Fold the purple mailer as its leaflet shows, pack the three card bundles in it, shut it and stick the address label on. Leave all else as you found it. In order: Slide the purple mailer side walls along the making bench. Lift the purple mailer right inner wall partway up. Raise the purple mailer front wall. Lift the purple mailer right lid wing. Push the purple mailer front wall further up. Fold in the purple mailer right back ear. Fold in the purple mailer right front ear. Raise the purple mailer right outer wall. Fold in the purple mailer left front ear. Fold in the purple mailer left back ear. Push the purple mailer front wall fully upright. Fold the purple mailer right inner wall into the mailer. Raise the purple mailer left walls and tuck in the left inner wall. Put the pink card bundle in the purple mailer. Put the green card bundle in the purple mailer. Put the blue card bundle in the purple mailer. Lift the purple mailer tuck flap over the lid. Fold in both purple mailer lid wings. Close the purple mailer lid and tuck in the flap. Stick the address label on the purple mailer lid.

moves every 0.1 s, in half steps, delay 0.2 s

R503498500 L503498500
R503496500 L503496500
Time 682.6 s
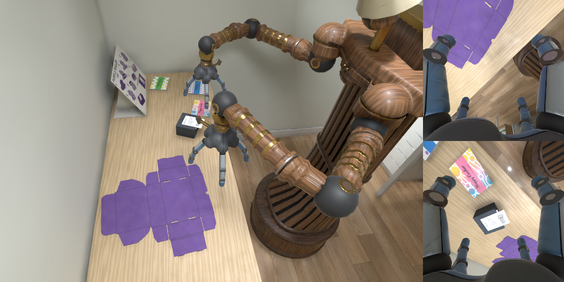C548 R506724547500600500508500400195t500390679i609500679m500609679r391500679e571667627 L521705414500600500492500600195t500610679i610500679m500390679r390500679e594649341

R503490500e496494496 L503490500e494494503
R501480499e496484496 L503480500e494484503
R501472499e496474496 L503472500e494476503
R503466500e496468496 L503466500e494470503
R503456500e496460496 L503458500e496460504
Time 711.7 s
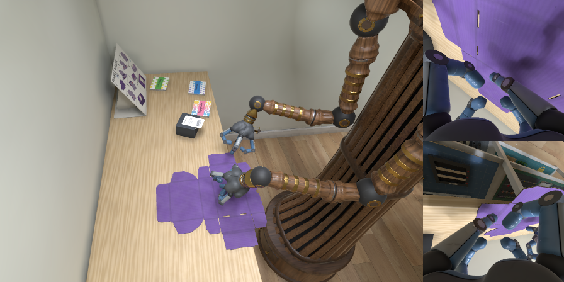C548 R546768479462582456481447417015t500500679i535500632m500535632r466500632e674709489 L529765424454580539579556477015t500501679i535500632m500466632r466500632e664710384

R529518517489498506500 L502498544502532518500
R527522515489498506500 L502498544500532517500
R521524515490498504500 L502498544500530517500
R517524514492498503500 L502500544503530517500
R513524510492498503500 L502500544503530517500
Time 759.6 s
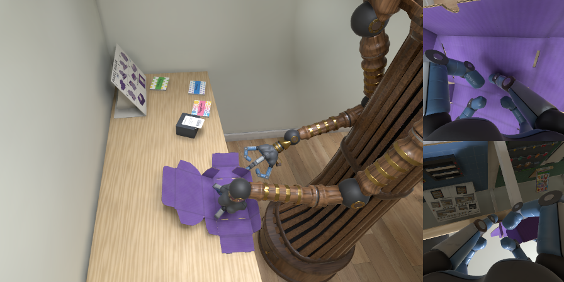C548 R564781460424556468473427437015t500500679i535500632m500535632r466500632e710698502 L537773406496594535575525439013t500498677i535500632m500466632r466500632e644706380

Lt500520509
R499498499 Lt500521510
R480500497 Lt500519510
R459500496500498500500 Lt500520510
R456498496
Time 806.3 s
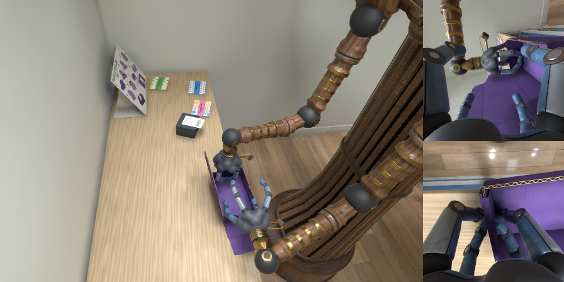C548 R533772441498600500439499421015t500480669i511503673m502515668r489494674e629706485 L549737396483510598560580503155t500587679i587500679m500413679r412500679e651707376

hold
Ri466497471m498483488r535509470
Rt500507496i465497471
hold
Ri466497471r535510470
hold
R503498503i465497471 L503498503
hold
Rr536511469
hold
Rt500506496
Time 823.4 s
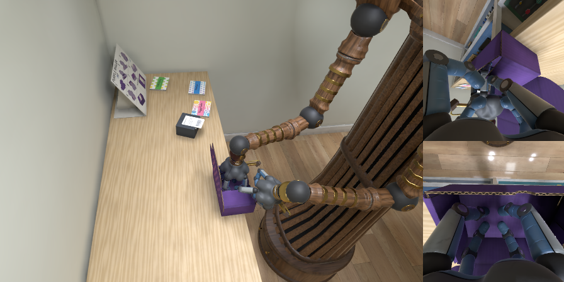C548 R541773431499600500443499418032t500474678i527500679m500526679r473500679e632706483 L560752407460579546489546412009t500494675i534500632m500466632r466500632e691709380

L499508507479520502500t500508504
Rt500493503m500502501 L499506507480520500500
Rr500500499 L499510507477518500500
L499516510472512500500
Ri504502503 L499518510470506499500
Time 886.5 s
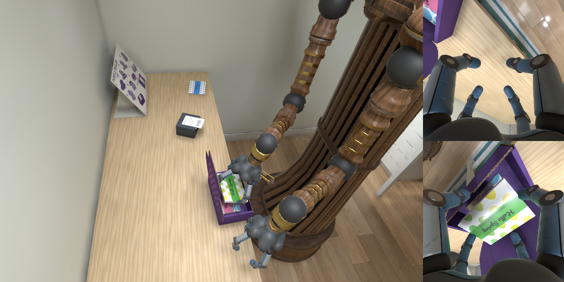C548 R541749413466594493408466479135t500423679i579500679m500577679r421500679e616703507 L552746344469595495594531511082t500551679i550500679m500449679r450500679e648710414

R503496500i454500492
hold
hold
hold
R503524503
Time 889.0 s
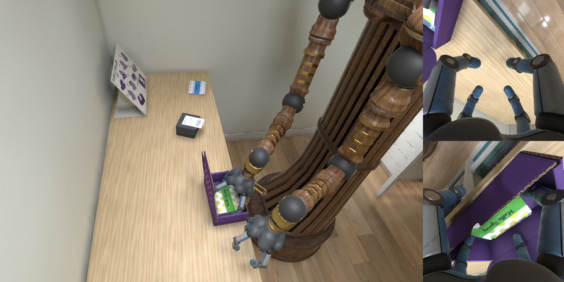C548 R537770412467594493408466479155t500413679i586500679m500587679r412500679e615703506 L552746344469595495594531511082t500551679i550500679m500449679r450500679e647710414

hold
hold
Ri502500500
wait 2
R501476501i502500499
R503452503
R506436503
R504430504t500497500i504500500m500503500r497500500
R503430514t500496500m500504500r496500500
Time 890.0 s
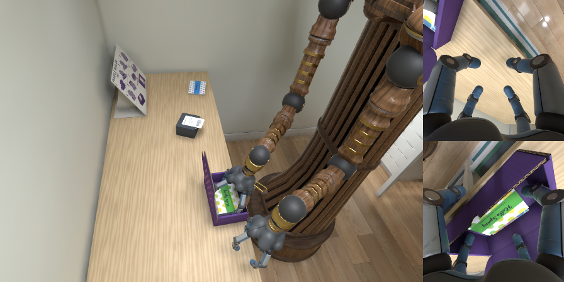C548 R538763412466594492408466479155t500413679i589500679m500587679r412500679e615703507 L552746344469595495594531511082t500551679i550500679m500449679r450500679e647710414

R503436528501502499500t500496500
R499454552
R496474576503504497500
R492490595
R489494601501504496500
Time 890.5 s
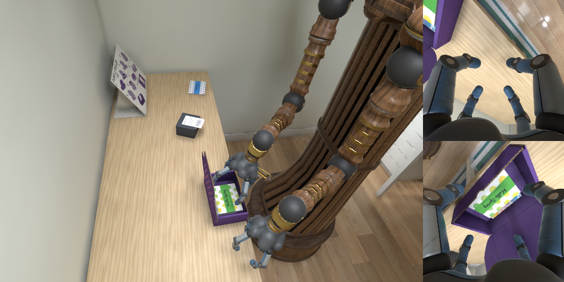C548 R538748418467594492408466480163t500408679i592500679m500591679r409500679e616704509 L552746344469595495594531511082t500551679i550500679m500449679r450500679e647710414

R485498602
R480498601503504497500
R478500601503504497500
R478500598501504496500
R476500599
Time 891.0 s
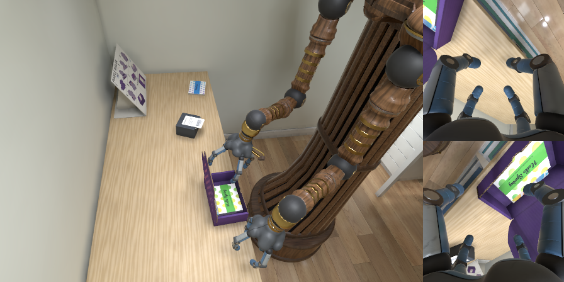C548 R535746444470595494407469482163t500408679i592500679m500591679r409500679e622708524 L552746344469595495594531511082t500551679i550500679m500449679r450500679e647710414

R476498599503504497500
R476498597501504496500
R476500597501504496500
R475500598
R475498598501504496500
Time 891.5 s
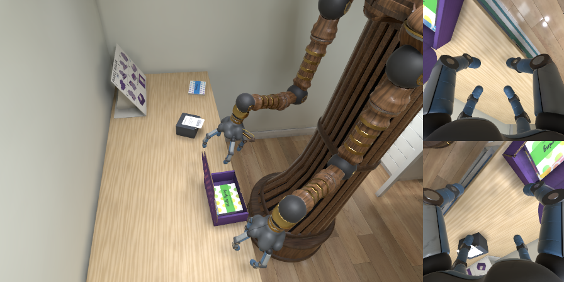C548 R528746471473596495405472485163t500408679i592500679m500591679r409500679e627710533 L552746344469595495594531511082t500551679i550500679m500449679r450500679e647710414

R476498597501504496500
R476500597501504496500
R476500597501504496500
R476500597501504496500
R476500597501504496500
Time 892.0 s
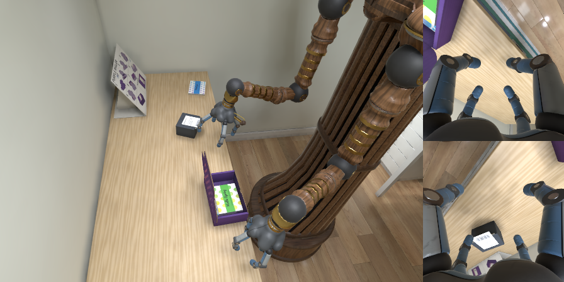C548 R521746498477597496404476487163t500408679i592500679m500591679r409500679e630710538 L552746344469595495594531511082t500551679i550500679m500449679r450500679e647710414

R478502598501506496500
R479500597501506496500
R479500597501504496500
R480502598501504496500
R480502598503504494500
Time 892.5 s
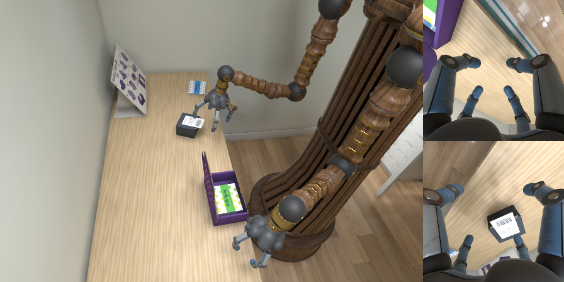C548 R514747527481598497402481491163t500408679i592500679m500591679r409500679e625710539 L552746344469595495594531511082t500551679i550500679m500449679r450500679e647710414

R480502598503506494500
R480502598501506496500
R482502596501504496500
R482502596503504494500e448490491
R482502596503506494500
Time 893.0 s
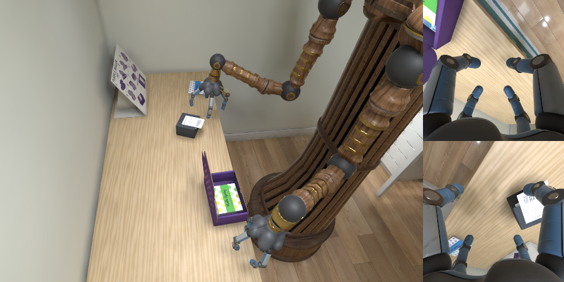C548 R510748552486599498401486495163t500408679i592500679m500591679r409500679e618709539 L552746344469595495594531511082t500551679i550500679m500449679r450500679e647710414

R483502595501506496500
R483502598501504496500
R483504598503504494500
R483504598504504496500
R482502596504504496500
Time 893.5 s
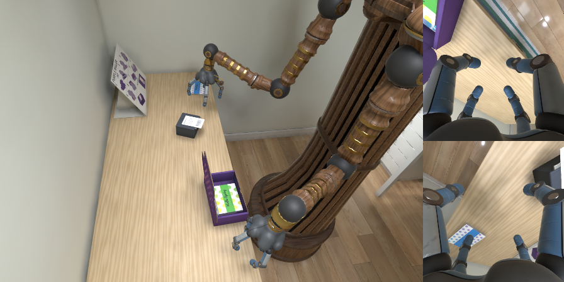C548 R504749581492600498400492499163t500408679i592500679m500591679r409500679e599704540 L552746344469595495594531511082t500551679i550500679m500449679r450500679e647710414

R480502595503504497500
R480504595503504497500
R482504596503504497500
R479504597503504497500
R480506592503504497500
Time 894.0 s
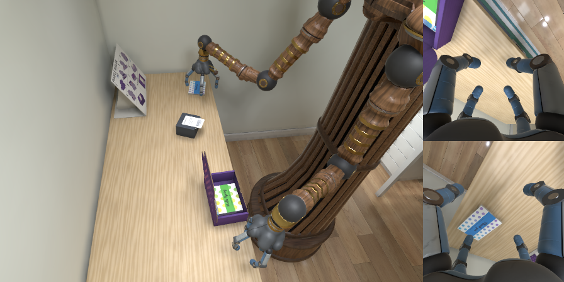C548 R500751606497600499400497502163t500408679i592500679m500591679r409500679e585698546 L552746344469595495594531511082t500551679i550500679m500449679r450500679e647710414

R483512584503504497500
R490534554504502499500
R496550524e489490511
R500534506
R500508497
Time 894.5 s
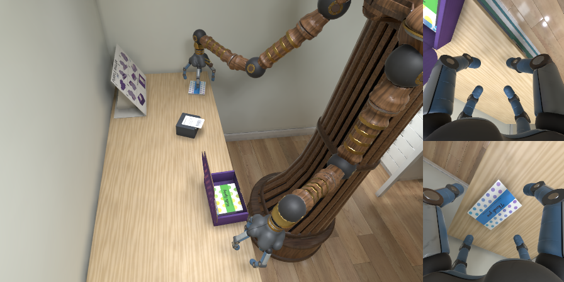C548 R495756629500600498400500505163t500408679i592500679m500591679r409500679e572688559 L552746345469595495594531511082t500551679i550500679m500449679r450500679e647710414

hold
R503498497
hold
hold
hold
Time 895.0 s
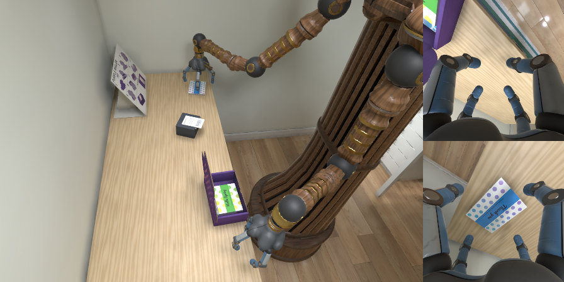C548 R495760629500600500400500505163t500408679i592500679m500591679r409500679e572688559 L552746344469595495594531511082t500551679i550500679m500449679r450500679e648710414

R503498497
hold
R501498499
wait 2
R503514497
R503532497
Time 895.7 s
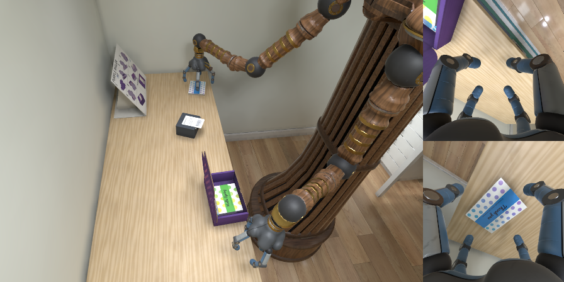C548 R495761629500600500400500505163t500408679i592500679m500591679r409500679e572688559 L552746344469595495594531511082t500551679i550500679m500449679r450500679e648710414

R501536499500498500500
R501528499
R503526500
R503526500
R501520499
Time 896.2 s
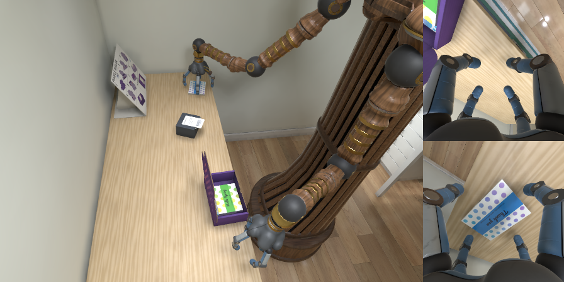C548 R495769629500600500400500504163t500408679i592500679m500591679r409500679e572688560 L552746345469595495594531511082t500551679i550500679m500449679r450500679e647710414

R501512499
R501506499
hold
R504498499
Rt500506500i497500500m500497500r503500500
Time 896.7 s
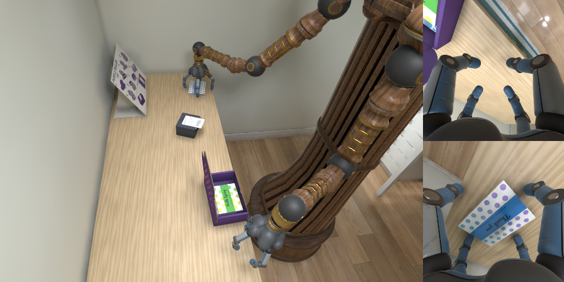C548 R495773629500600500400500504163t500408679i592500679m500591679r409500679e572688561 L552746344469595495594531511082t500551679i550500679m500449679r450500679e648710414

Rt500511500i491500500m500491500r509500500
Rt500513500i488500500m500488500r512500500
Rt500508500i488500500m500489500r511500500
Rt500504500i494500500m500495500r501500500
Rt500492500m500498500r503500500
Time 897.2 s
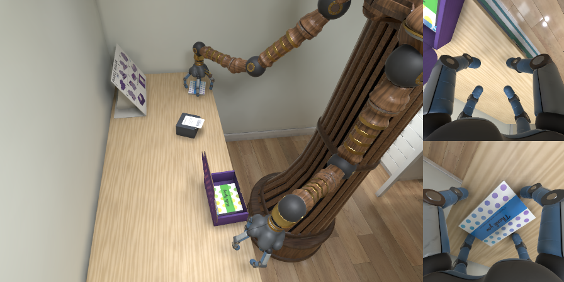C548 R495773629500600500400500504142t500420679i583500679m500582679r417500679e573688561 L552746345469595495594531511082t500551679i550500679m500449679r450500679e648710414

Rt500499500i487500500m500488500r513500500
Rt500509500i475500499m500477499r526500499
Rt500519500i466500497m500469497r534500497
hold
Rt500494500i498503500m500509500r503503500
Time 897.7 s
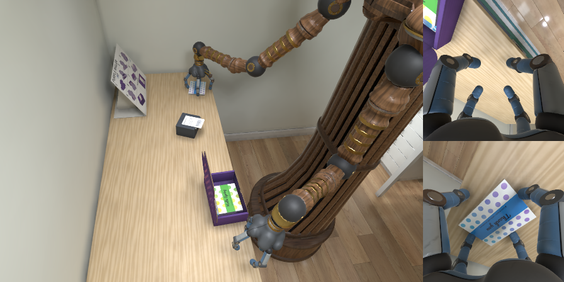C548 R495773629500600500400500504121t500429679i579497679m500569679r420497679e573688561 L552746344469595495594531511082t500551679i550500679m500449679r450500679e647710414

Rt500488500i498505500m500513500r504505500
Rt500488499i497506500m500514499r504506500
Rt500497499i495504500m500510499r506504500
Ri494502501
Rt500501500i493502500m500499500r507502500
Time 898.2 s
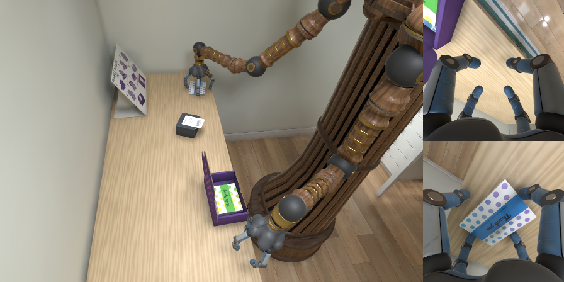C548 R495773629500600500400500504138t500422679i581500679m500579679r419500679e573688561 L552746344469595495594531511082t500551679i550500679m500449679r450500679e647710414

Ri492501500m500496500r508501500
R501496499
R501488499i491500500m500497500r509500500
R501474499i490499500r510500500
R503458494r510499500
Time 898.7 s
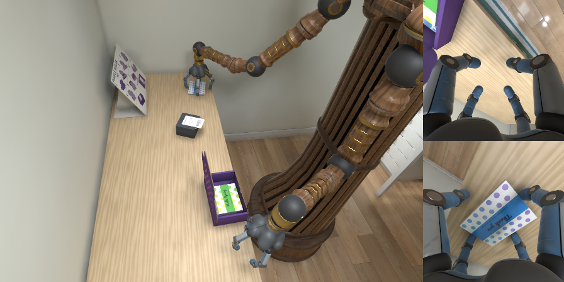C548 R495773629500600500400500504137t500422678i581502679m500579678r419502678e573688561 L552746345469595495594531511082t500551679i550500679m500449679r450500679e647710414

R505448486i489499500r511499500
R512456459500496506500i489499500
R519470432499494510500i488499500r512499500
R525482413500494511500i487499500r513499500
R525484405499492513500
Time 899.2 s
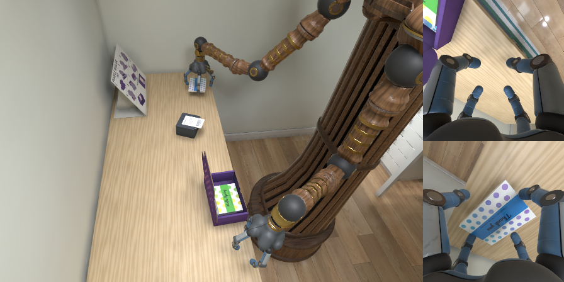C548 R496763623497600500400497502136t500422678i580501679m500578678r419501678e576691556 L552746345470595495594531511082t500551679i550500679m500449679r450500679e648710414

R524486403497492511500i486499500r514499500
R525486405497492509500r515500500
R525488405497494509500i485500500m500499501
R522488405497494509500r516500501
R521486403499494507500i484501500
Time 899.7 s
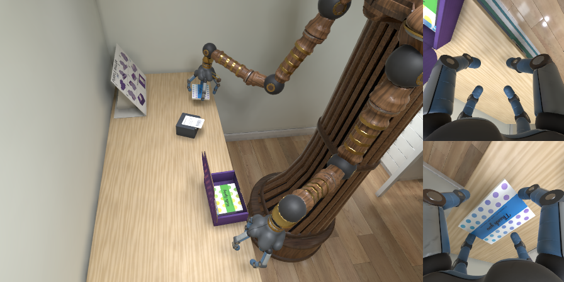C548 R502758597486599500401486495136t500422678i580499679m500578678r420500679e597703544 L552746344469595495594531511082t500551679i550500679m500449679r450500679e647710414

R521486403497496506500r517500500
R521488403497496506500i483501500
R521488403i482500500r518500499
R521488403497498503500
R521488403497498503500i481500500r519501499
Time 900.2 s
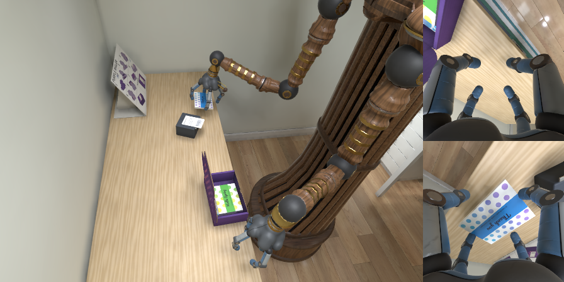C548 R507755570480598500402480491135t500422678i580500679m500577679r420500679e617709541 L552746344469595495594531511082t500551679i550500679m500449679r450500679e647710414

R521488403497496503500i481500499
R520488405i480501499r520501498
R520488405499498501500
R520490405500498503500i479501499r520500498 L501498501
R520490405i478500498r521500498
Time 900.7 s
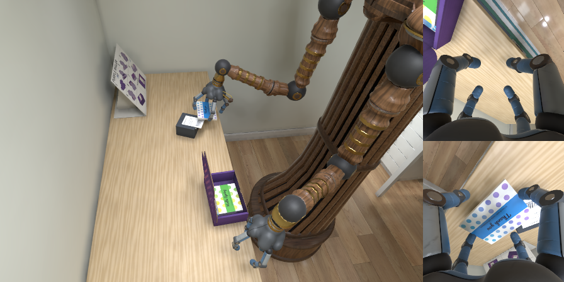C548 R512752543478597499403478489135t500422678i580500679m500577679r420500679e628710541 L552746344469595495594531511082t500551679i550500679m500449679r450500679e647710414

R521492403499498501500
R521492403497498503500i477500498
R521492406r522500498
R521492406499498501500i477500498r523500498
R520492405i476500498
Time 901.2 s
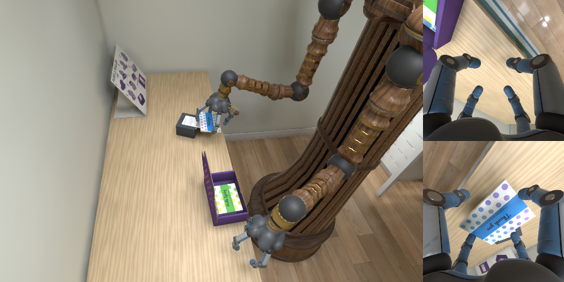C548 R517750516475597499404475489135t500422678i580500679m500577679r420500679e631710541 L552746344470595495594531511082t500551679i550500679m500449679r450500679e647710414

R521494406499498501500r524500498
R521494406497498503500
R522494405497496503500i475500498r525500498
R522494405
R523494408499498501500i474500498r526500498
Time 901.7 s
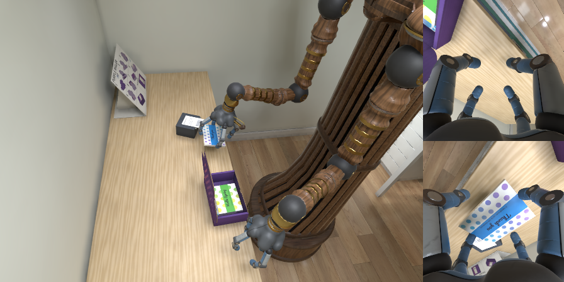C548 R522748489473596498404473487135t500422678i580500679m500577679r420500679e629710537 L552746344470595495594531511082t500551679i550500679m500449679r450500679e647710414

R523496408499498504500
R521494406499496504500i473500498r527500498
R523496408497496503500
R524494406497496503500r528500498
R524494406i472500497
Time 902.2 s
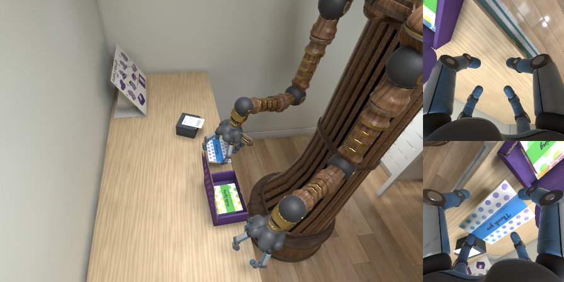C548 R527747462471596497406471485135t500422678i580500679m500577679r420500679e624709530 L552746344469595495594531511082t500551679i550500679m500449679r450500679e647710414

R521494406497498503500r529500498e481490454
R523494408497496503500i471500497
R524492406497496503500r530500497
R523490408497498503500i470501497
R523492408497498503500
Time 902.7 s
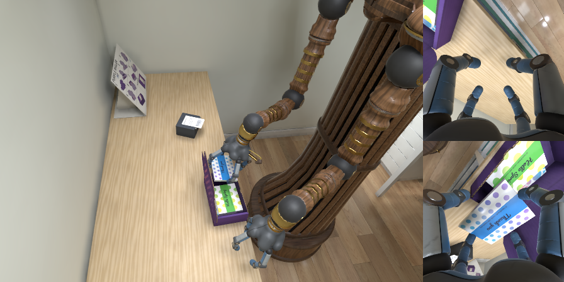C548 R532746435469595496407469483135t500422678i580500679m500577679r420500679e618707518 L552746344469595495594531511082t500551679i550500679m500449679r450500679e647710414

R521494412497496503500r531501497
R512508433i469500497
R504522459r532501497
R500518483i468500496
R501506499r533500497
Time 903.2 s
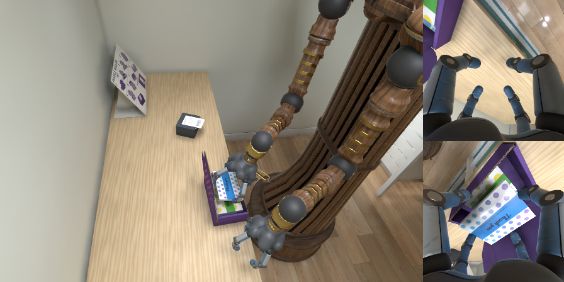C548 R537747412467594495408467482135t500422678i580500679m500577679r420500679e613702505 L552746344469595495594531511082t500551679i550500679m500449679r450500679e647710414

hold
Ri467500496
R501498501499500501500r534500496
R501498501
R503510503i466501496r535500496
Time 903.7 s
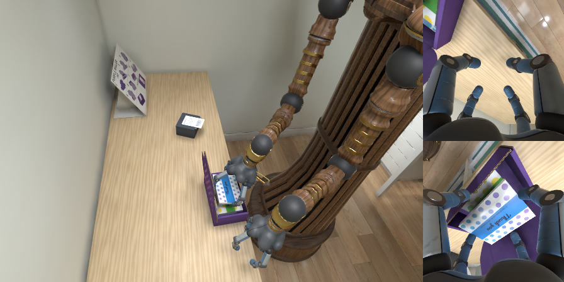C548 R536749411467594494408466482135t500422678i579500679m500577679r420500679e612701504 L552746344469595495594531511082t500551679i550500679m500449679r450500679e648710414

R503534503
R503550503i465501496
R501554504r536500496
R501546504i464500495
R503530503r537500496
